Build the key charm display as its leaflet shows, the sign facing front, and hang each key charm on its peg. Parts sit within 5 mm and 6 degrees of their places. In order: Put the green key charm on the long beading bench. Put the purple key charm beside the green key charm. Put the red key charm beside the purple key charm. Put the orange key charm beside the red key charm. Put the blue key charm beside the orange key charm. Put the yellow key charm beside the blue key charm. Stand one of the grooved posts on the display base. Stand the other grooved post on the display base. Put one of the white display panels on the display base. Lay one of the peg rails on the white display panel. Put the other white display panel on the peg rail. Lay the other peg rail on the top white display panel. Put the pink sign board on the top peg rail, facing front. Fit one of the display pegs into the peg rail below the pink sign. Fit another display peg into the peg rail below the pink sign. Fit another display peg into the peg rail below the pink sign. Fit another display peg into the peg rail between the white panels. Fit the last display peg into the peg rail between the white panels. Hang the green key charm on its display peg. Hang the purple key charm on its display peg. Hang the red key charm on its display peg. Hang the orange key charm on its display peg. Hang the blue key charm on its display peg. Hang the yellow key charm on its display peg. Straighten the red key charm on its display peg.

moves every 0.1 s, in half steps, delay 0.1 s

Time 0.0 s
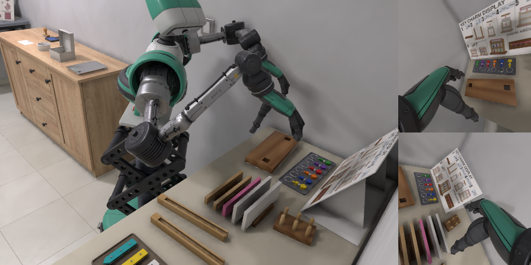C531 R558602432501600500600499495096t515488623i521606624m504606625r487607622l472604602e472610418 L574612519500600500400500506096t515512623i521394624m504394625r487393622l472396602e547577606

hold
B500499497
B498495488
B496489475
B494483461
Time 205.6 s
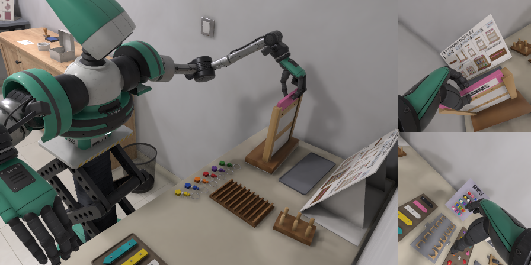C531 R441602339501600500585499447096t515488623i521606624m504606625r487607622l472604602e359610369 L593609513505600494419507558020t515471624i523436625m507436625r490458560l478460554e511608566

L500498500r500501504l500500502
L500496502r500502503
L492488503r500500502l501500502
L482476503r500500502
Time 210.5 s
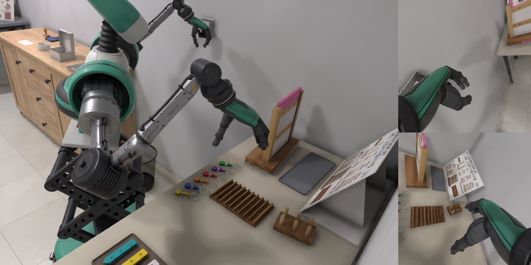C531 R531602416501600500599499514096t515488623i521606624m504606625r487607622l472604602e449610386 L509598629507600498401507492021t515471624i524435625m507435625r490460566l478461559e420609638

E363476
E363477
E380480
E411485
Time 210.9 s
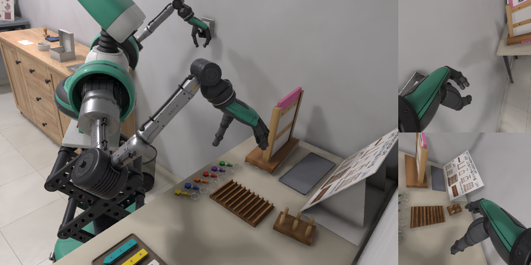C531 R531602416501600500599499514096t515488623i521606624m504606625r487607622l472604602e449610386 L509598629507600498401507492021t515471624i524435625m507435625r490460566l478461559e420609638

hold
hold
hold
hold
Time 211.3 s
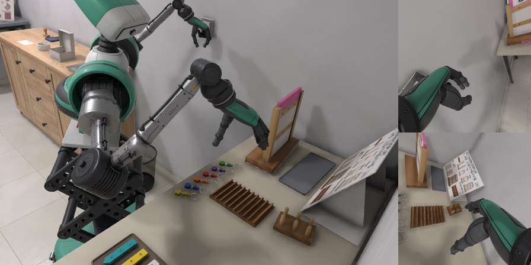C531 R531602416501600500599499514096t515488623i521606624m504606625r487607622l472604602e449610386 L509598629507600498401507492021t515471624i524435625m507435625r490460566l478461559e420609638

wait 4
Ri501500500r500495501
Rm501500500r500472499l501485506
Ri502500500m502500500r501440477l505454502
Rr502442452l507437477
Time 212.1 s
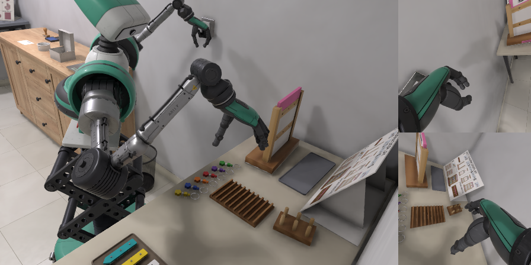C531 R531602416501600500599499514096t515488623i522605624m504606625r487588622l473595607e449610386 L509598629507600498401507492021t515471624i524435625m507435625r490460566l478461559e420609638

Rr505467448l506453454
Rr503492468l504482458
Rr500499492l500499479
Rr500500498l501500496
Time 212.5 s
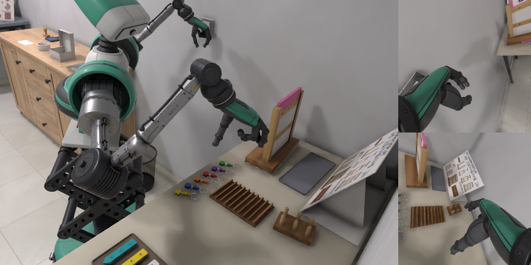C531 R531602416501600500599499514096t515488623i523606624m506606625r491540568l478538564e449610386 L509598629507600498401507492021t515471624i524435625m507435625r490460566l478461559e420609638

R502502499t500504501i501493501m500496500r499501498l501500497
R508510497503500501500t500510501i501487501m500490500
R520524495506502500500t500511501i500486501m500488500l500501498
R537544491513504500500t500513500i500488500m500488500
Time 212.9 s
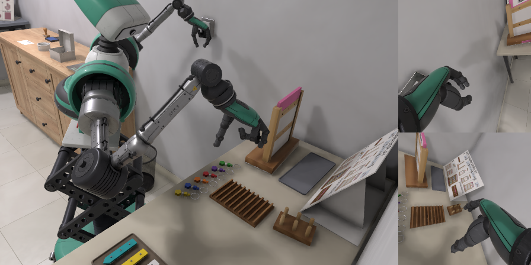C531 R532603415500600501599499514087t515495624i524595626m506599625r490541567l479539560e449610386 L509598629508600498401507492021t515471624i524435625m507435625r490460566l478461559e420609638

R555566487517504500500t500512500i500489500m500488500
R571584484520504502500t500513500i500489500m500488500
R582594486519504500500t500513500i500489500m501488500
R583590490515506499500t500512500i500488500m501488500
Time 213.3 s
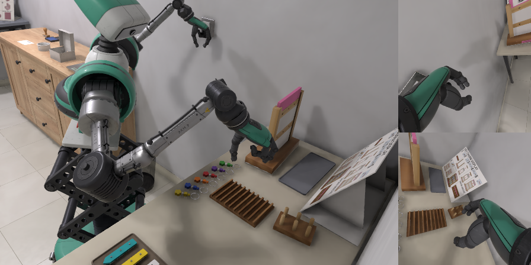C531 R544617413499599513599499511057t515510624i524581626m506584625r490541566l479539560e450612387 L509598629508600498401507492021t515471624i524435625m507435625r490460566l478461559e420609638

R580584491510506499500t500510500i500488500m500488500
R577576490506504500500t500509500i500494500m500488500e541508513
R578574492502504499500t500509500i500494500m500495500e562548531
R586574497497502499500t500503500m500495500
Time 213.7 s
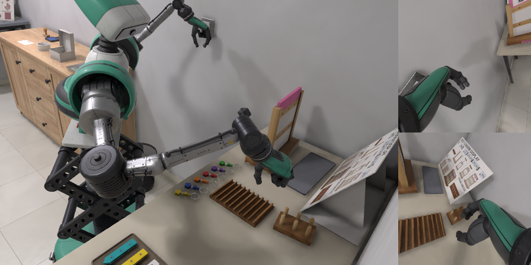C531 R559634412499598520600500508031t515523624i524569626m506569625r490541566l479539560e458614390 L509598629508600498401507492021t515471624i524435625m507435625r490460566l478461559e420609638

R599574491490504497500t500503500m500497500
R605570486484502497500t500503499i500497499m500497499
R600564484478502497500t501513497i499493498m500494498r500500497l500500498
R589556481477502495500t500502500i500499500m500499500r500500499l501500500
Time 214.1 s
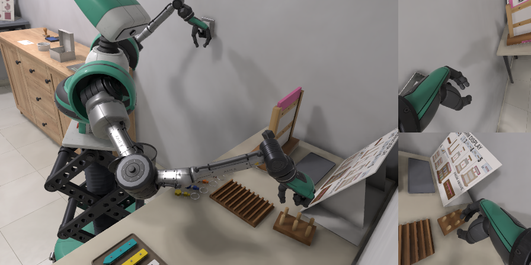C531 R579649409499599513600500507022t515528624i524564625m506566625r490541566l479539560e476621402 L509598629508600498401507492021t515471624i524435625m507435625r490460566l478461559e420609638

R565548481480502497500t500507498i499497499m500496499r500500498l500500499
R545538484486502496500t499495502i500504501m500502501r500500501l500500501
R524528489490500497500m500502501
R509518497
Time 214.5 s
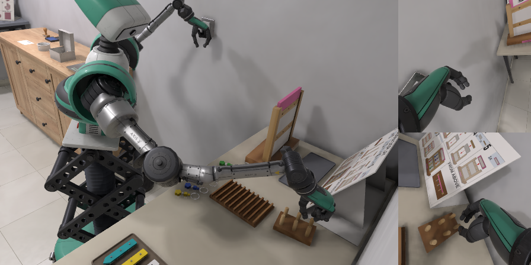C531 R591658406500600502600500505016t515532624i523563625m506563625r490540565l478539559e485621411 L509598629507600498401507492021t515471624i524435625m507435625r490460566l478461559e420609638

R502508499t500498500
R500502500
hold
hold
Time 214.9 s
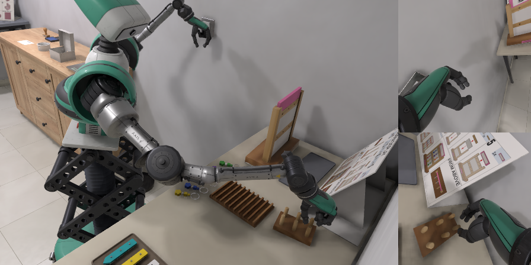C531 R592660405501600501600499506022t515528624i523565625m506565625r490541566l478539559e485622411 L509598629507600498401507492021t515471624i524435625m507435625r490460566l478461559e420609638

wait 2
R497502499500502500500
R497508497
R496520495498502501500
R497530497
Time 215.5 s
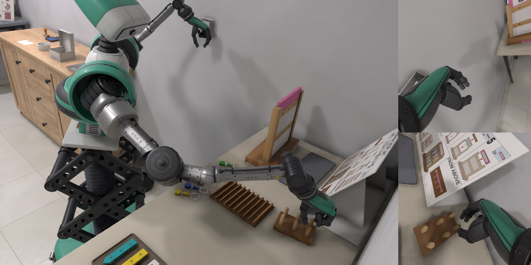C531 R592662405501600500600499505022t515528624i523565625m506565625r490541566l478539559e484622410 L509598629507600498401507492021t515471624i524435625m507435625r490460566l478461559e420609638

R497534499
R500528500
R500520500
R498514501
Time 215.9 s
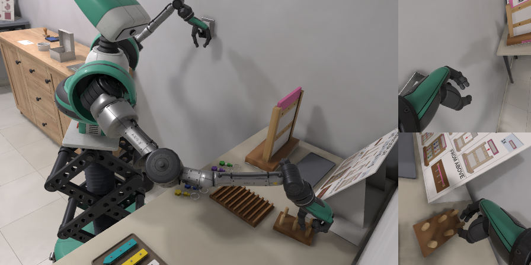C531 R592668405501600500600499504022t515528624i523565625m506565625r490541566l478539559e484624411 L509598629507600498401507492021t515471624i524435625m507435625r490460566l478461559e420609638

hold
hold
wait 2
Rt500503500i500497500m500497500
Rt500505500i500495500m500495500
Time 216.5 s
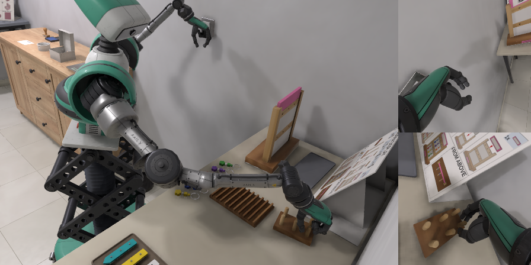C531 R591668405501600500600499504021t515529624i523565625m506565626r490541566l478539559e484624411 L509598629507600498401507492021t515471624i524435625m507435625r490460566l478461559e420609638

Ri500495500m500494500
Rt500504500i500495500m500494500
Rt500504500i500495500m500494500
Rt500504500i500495500m500494500
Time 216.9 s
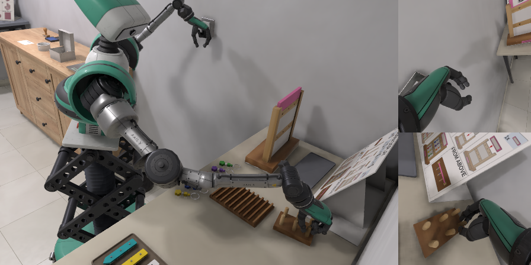C531 R591668405501600500600499504008t515534624i523558626m507557626r490541566l478539559e484624411 L509598629507600498401507492021t515471624i524435625m507435625r490460566l478461559e420609638

Rt500504500i500494500m500494500
Rt500501500i500497500m500498499
Rt501506498i500497499m499497498
Rt501512496i499496498m499495497r500500497l501500497
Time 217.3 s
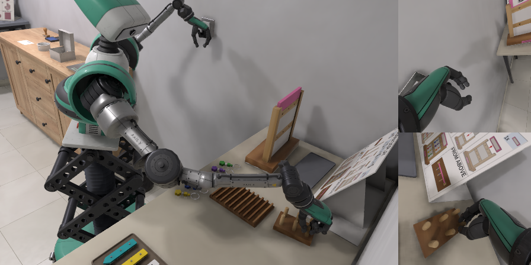C531 R591668405501600500600499504005t515534625i524555626m506554626r490541566l478539559e484624411 L509598629507600498401507492021t515471624i524435625m507435625r490460566l478461559e420609638

Rt502516494i498494497m499494496
Rt501512496i498494497m500496498r500500497
Rt501509497i498493497r500500497l501501497
R500496500t500508498i498491497
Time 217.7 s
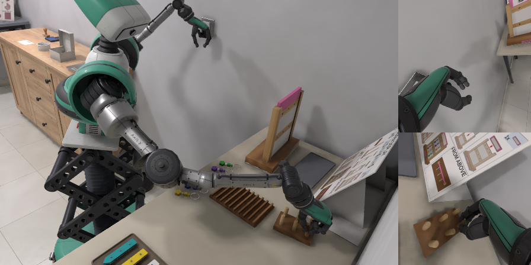C531 R591668405501600500600499504002t515538624i524557626m506552624r490540562l479539556e484624411 L509598629507600498401507492021t515471624i524435625m507435625r490460566l478461559e420609638

R500492500r500500497
R500484500r500501497l500500498
R499476503498500501500
R493462511494494500500t500510497m500498500r500501497l500500498
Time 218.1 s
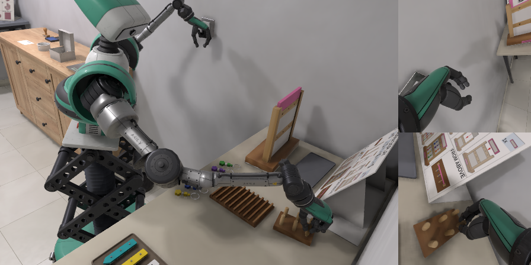C531 R591666405501600500600499504002t515537624i524556626m506552624r490541559l479540553e484624411 L509598629507600498401507492021t515471624i524435625m507435625r490460566l478461559e420609638

R485448524489488498500l500501498
R476430540482480496500t500511496r500501498
R466416554475474494500t501512496i498490496m500496498
R459404570466466495500t501513495r499501499l500501499e476476468
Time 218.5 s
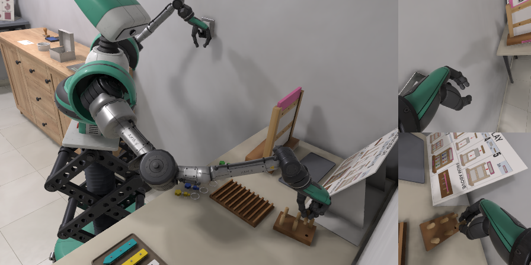C531 R587652412505599487599497517001t515538624i524556626m506552625r490542556l478541551e479622406 L509598629507600498401507492021t515471624i524435625m507435625r490460566l478461559e420609638

R454400580462462494500r499501499
R451396583461460493500
R449396584461458492500
R449394584459458493500
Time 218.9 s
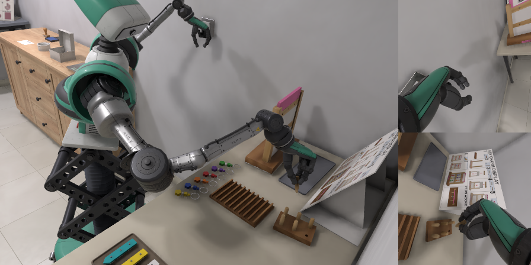C531 R578632427517592464590500543001t515538624i524556626m506552625r490543556l478542551e477617401 L509598629507600498401507492021t515471624i524435625m507435625r490460566l478461559e420609638

R451394583459458493500
R451396583459460493500
R450396581461460492500
R452406585461460492500
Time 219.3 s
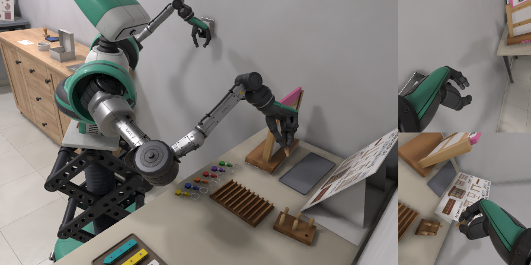C531 R568610443535577447575510565001t515538624i524556626m506552625r490543556l478542551e481612403 L509598629507600498401507492021t515471624i524435625m507435625r490460566l478461559e420609638

R455422588464462494500
R462450596468470494500
R469480604475476494500
R477514614478480493500
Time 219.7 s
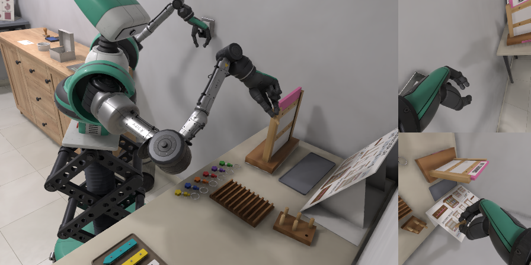C531 R560599462552562441560523576001t515538624i524556626m506552625r490543556l478542551e490608411 L509598629507600498401507492021t515471624i524435625m507435625r490460566l478461559e420609638

R483536619480484492500i497489496m500497499
R491550620478486491500e540510564
R499554617474486488500
R507556610467484484500
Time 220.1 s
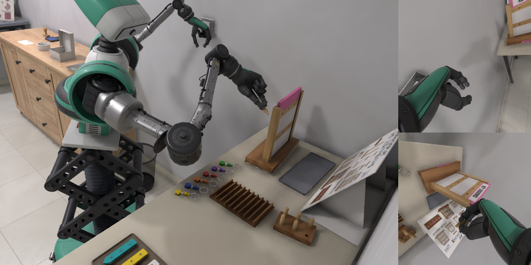C531 R559607485562548438554532578001t515538624i524556626m506552625r490543556l478542551e498610424 L509598629507600498401507492021t515471624i524435625m507435625r490460566l478461559e420609638

R515556603459484481500
R523554594451484477500
R530550585451484475500
R534542566456484477500
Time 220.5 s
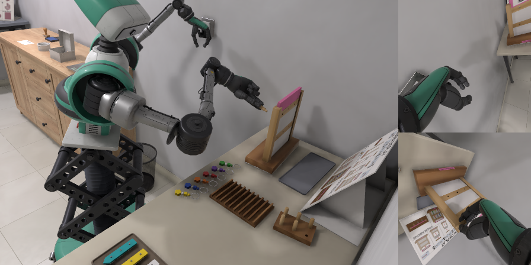C531 R563617505573517434553547571001t515538624i524556626m506552625r490543556l478542551e503612440 L509598629507600498401507492021t515471624i524435625m507435625r490460566l478461559e420609638

R537534544464486483500
R536524519477490489500
R532514501487494492500
R525506491
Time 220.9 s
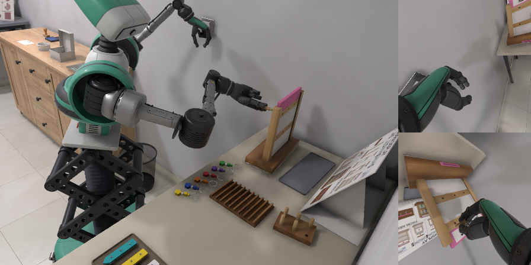C531 R570622511578498438553555564001t515538624i524556626m506552625r490543556l478542551e504612446 L509598629507600498401507492021t515471624i524435625m507435625r490460566l478461559e420609638

R516502490
hold
hold
hold
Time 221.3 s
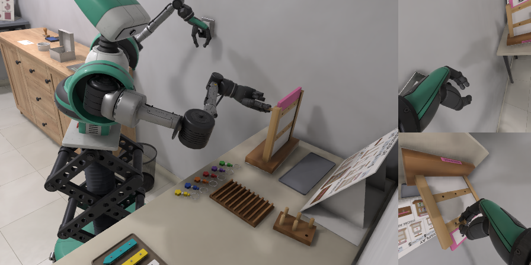C531 R572622510578497438553555564001t515538624i524556626m506552625r490543556l478542551e504612445 L509598629507600498401507492021t515471624i524435625m507435625r490460566l478461559e420609638

R501500497t500512496i498488495m500498499
R504500499501496504500
R506502498503494508500
R508502497503492509500
R509502497503492509500t502510497i497490496
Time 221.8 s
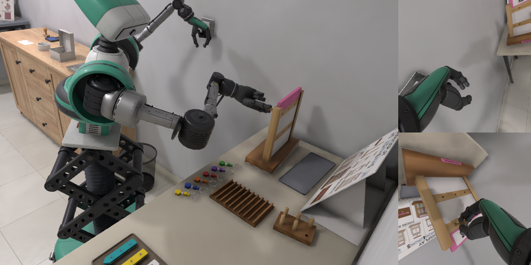C531 R573622510580500440550556566001t514538624i525555625m506553625r490543556l478542551e504612443 L509598629507600498401507492021t515471624i524435625m507435625r490460566l478461559e420609638

R509502497503492508500t502508498i497492497m500498499
R509502495
R509500495501498502500
R509500495
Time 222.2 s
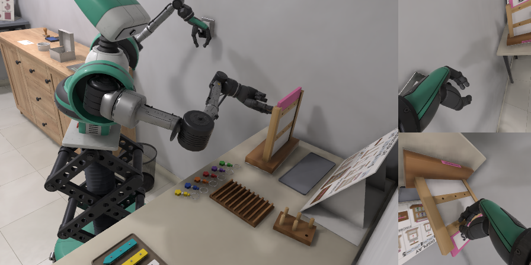C531 R575623509582504444544557569002t514537624i524555625m506553625r490543556l478542551e503611441 L509598629507600498401507492021t515471624i524435625m507435625r490460566l478461559e420609638

R508500493
R508500493
R510500492
R508500493
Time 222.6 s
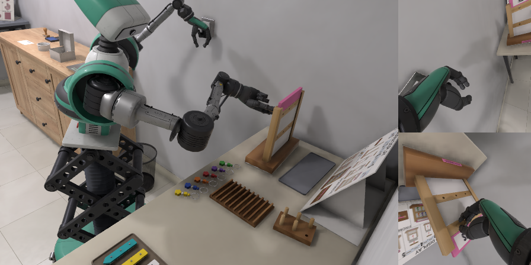C531 R577623508583505444544557569002t514537624i524555625m506553625r490543556l478542551e503611441 L509598629508600498401507492021t515471624i524435625m507435625r490460566l478461559e420609638

R508498493
R506500494
hold
R501500497
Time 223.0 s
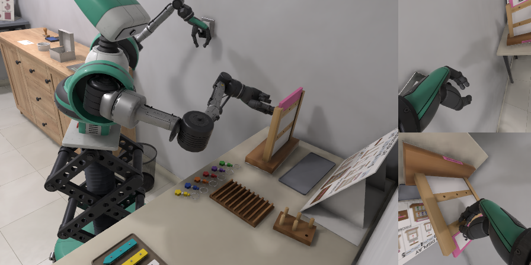C531 R578623507583505444544557569002t514537624i524555625m506553625r490543556l478542551e503611440 L509598629508600498401507492021t515471624i524435625m507435625r490460566l478461559e420609638

Rt503511496
Rt503512496i497490496m500497499
Rt503513496
Rt502510497i498492497
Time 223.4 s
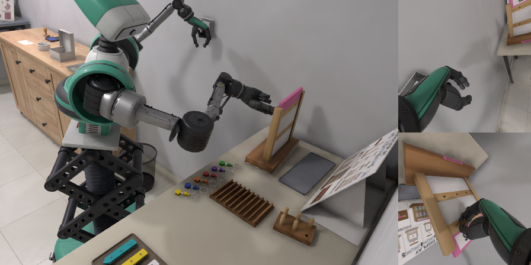C531 R578623507583504444544557569001t514537624i524555626m506552625r490543556l478542551e503611440 L509598629508600498401507492021t515471624i524435625m507435625r490460566l478461559e420609638

Rt501503499i500497499m500499500
Rt500499500i501500500m500501500
Rt500499500i500501500m500502500
Rt500498500i499502500m500503500
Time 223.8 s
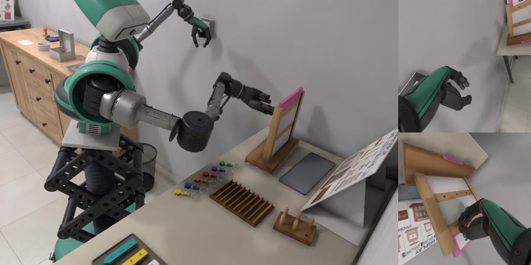C531 R578623507583505444544557569004t514536624i525557626m506553625r490543556l478542551e503611440 L509598629508600498401507492021t515471624i524435625m507435625r490460566l478461559e420609638

Rt500498500i499502500m500503500
Rt500494500i500506500m500508500r500499501l500499501
Rt501492500i500509499m500512500r500499502
Rt501495500i500506499m500509500r500500505l500499504
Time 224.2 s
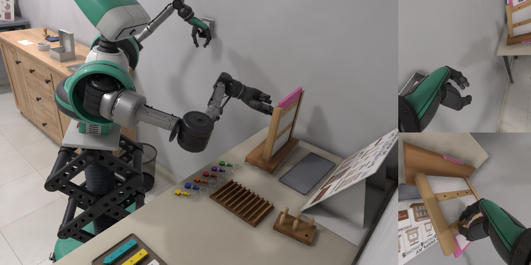C531 R579623507582505444544557569016t514530624i524563626m506561625r490542557l478541551e503611440 L509598629507600498401507492021t515471624i524435625m507435625r490460566l478461559e420609638

Ri500503500m500504500r500499504l501497505
Rr500499507l501499506
R495500504
R490500508r500499504l500501503e501494502
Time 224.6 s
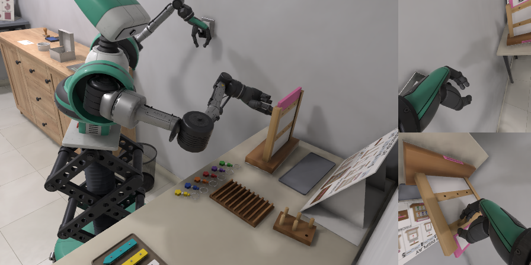C531 R578623507582505444544557569022t515528624i524566626m506566625r490541564l478539558e503611440 L509598629507600498401507492021t515471624i524435625m507435625r490460566l478461559e420609638

R479500514r500500502
R471500514502502499500
R460508508507506502500l501499501
R453516493514510504500
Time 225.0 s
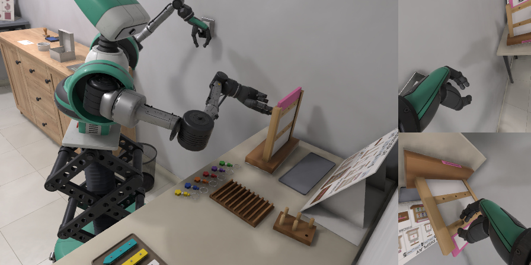C531 R573624509582506443545556570022t515528624i524566626m506566625r490540566l478540559e503612441 L509598629507600498401507492021t515471624i524435625m507435625r490460566l478461559e420609638

R449528465525518506500
R448538438534524507500
R450550412541530507500
R453554396546536509500
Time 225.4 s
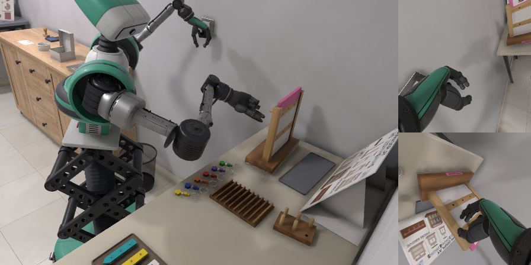C531 R562632498572523435553542573022t515528624i524566626m506566625r490541566l479539560e498618432 L509598629507600498401507492021t515471624i524435625m507435625r490460566l478461559e420609638

R464552386548538510500e446522409
R478544385550538510500
R499536384550538510500
R517528386550540510500
